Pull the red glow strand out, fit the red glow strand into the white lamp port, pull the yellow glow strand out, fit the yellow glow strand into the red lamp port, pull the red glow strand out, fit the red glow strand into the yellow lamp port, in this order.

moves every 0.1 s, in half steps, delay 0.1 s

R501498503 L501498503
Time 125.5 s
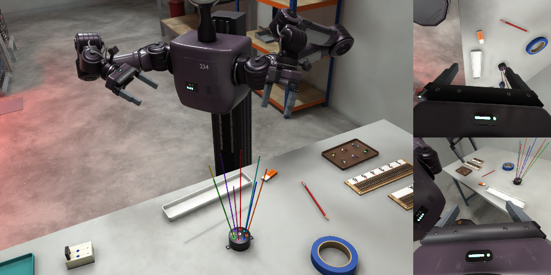C533 R443627517582548470465501406110e368633601 L543639496473590465545480413110e609610567

R501496503 L501496503
R499488502e500490500 L501488503e501488498
R499478502e500478500 L499478502e501478498
R501468503e500468500 L499468502e501468498
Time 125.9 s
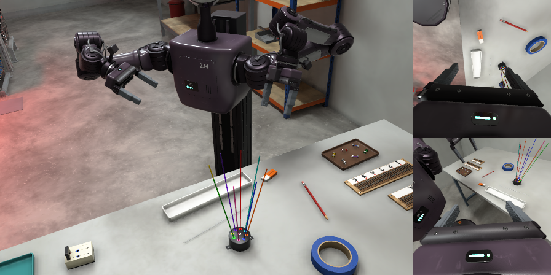C533 R443625517582548470465501406110e368632601 L543637496473590466545480413110e609609567

R501460504e501464498 L501460503e501462498
R501452504e501458496 L501452503e499454497
R501454503e501458496 L501452503e499454497
R499458502e501460498 L499458502e501458498
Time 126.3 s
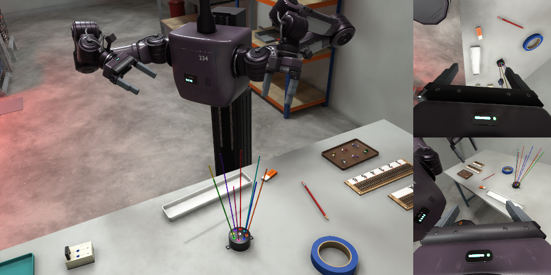C533 R443616517582548470465501406110e368624601 L543627496473590465545480413110e609601567

R499462502e500462500 L499462502e501462498
R501462503e501464498 L501464503e501464498
R501464503e501464498 L501464504e501464498
R501460503e501462498 L501460503e501460498
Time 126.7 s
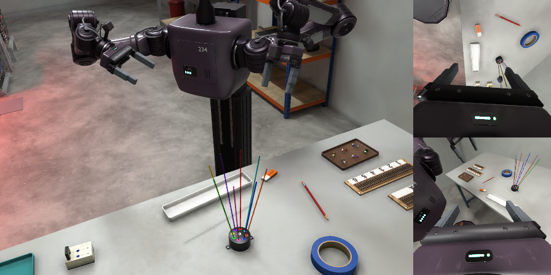C533 R443608517582548470465501406110e368616600 L543619496473590465545480413110e609592567

R499460502e500460500 L499460502e501460498
R499462502e500462500 L499462502e501462498
R501464503e501464498 L501464503e501464498
R501464503e501464498 L501464503e501464498
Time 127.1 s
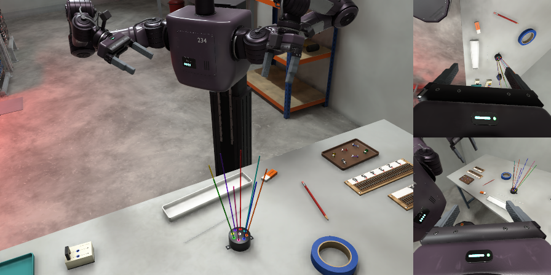C533 R443599517582548470465501406110e368607601 L543611496473590465545480413110e609584567

R501464503e500464500 L501464503e501464498
R501462503e500464500 L501464503e501464498
R501464504e501466498 L501464504e501464496
R499462502e500462500 L499462504e501460496
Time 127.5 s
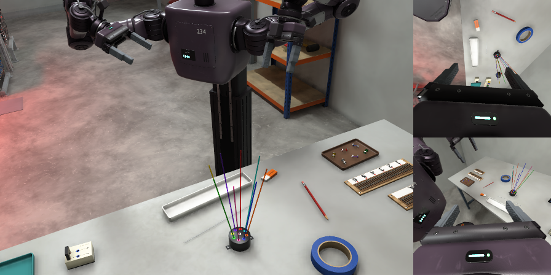C533 R443591517582548470465501406110e368599601 L543603496473590465545480413110e609576567

R499460502e500460500 L499460502e501458498
R501458503e501460498 L501458503e501458498
R501456503e501458498 L501456503e501458498
R501460504e500460500 L501460503e501460498
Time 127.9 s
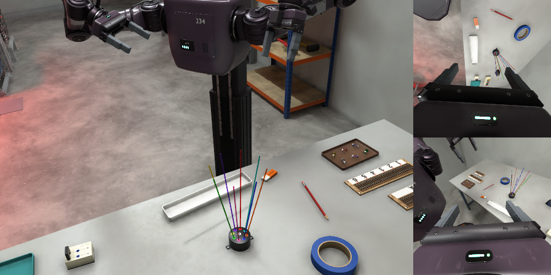C533 R443583517582548470465501406110e368591600 L543594496473590465545480413110e609567567

R501462504e500462500 L501462503e501460498
R501462503e500462500 L499462502e501460498
R499468502e499464502 L499468504e501466498
R499478502e499472502 L501476504e503474499
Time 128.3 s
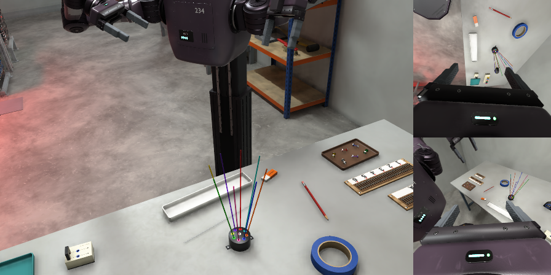C533 R443575517582548470465501406110e368582601 L543587495473590465545480413110e609559567

R501488503e502486501 L501488503
hold
hold
hold
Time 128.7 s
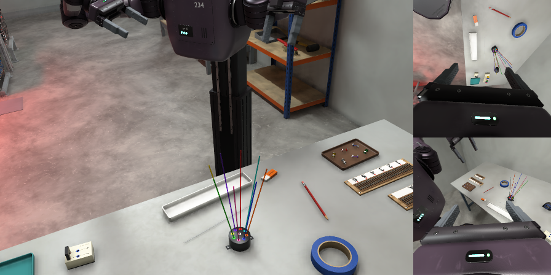C533 R443572517582548470465501406110e368578601 L543584496473590465545480413110e609555567

hold
L500502500504492506500e499496510
R501498504 L501506496508482513497e494494519
L500510494511476516500
L500510494511474518495
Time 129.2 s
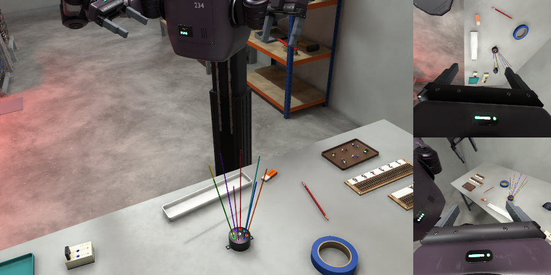C533 R443572517582548470465501406110e368578601 L543585495471590467551485416110e609555569

L501512492513472519500
L501512492513472519500
L500512494513472519500
L500512494513472519496
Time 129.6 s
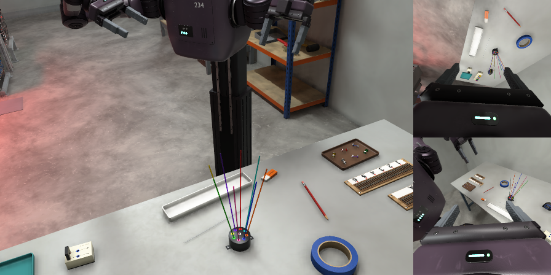C533 R443572517582548470465501406110e368578601 L543588493465588469569502428105e610558568

L498512493513474519500
L499512491513474519500
L501512492513472519500
L501512492513472519497
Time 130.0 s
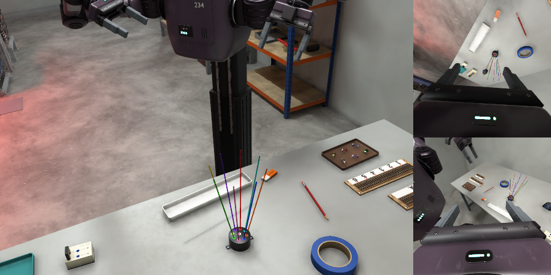C533 R443572517582548470465501406110e368578601 L543591490459586470581519444101e611563568

L501510492513472519500
L501510492513472519500
L501510492513472519500
L499512491513472519496
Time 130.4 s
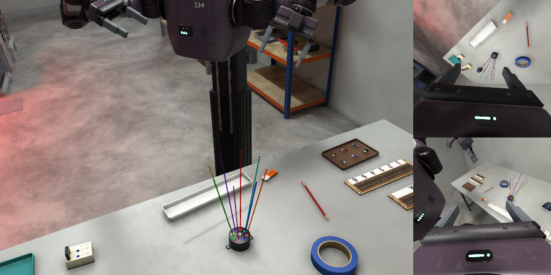C533 R443572517582548470465501406110e368578601 L543594488453582469586537466098e611567569

L499512491513472519500
L501512492513472519500
L501510492513474519500
L501510492513474519496
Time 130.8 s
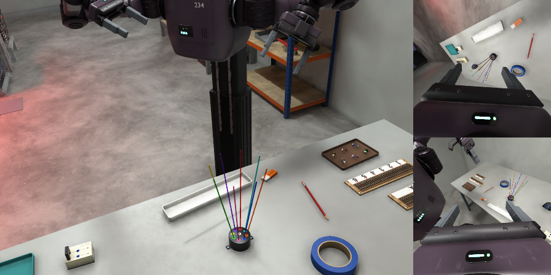C533 R443572517582548470465501406110e368578601 L543597485448578466585552489094e611572571

L499512489513472519500
L499512489513472517500
L498512487513472517500e499532489
L497512484513472519496e501542485
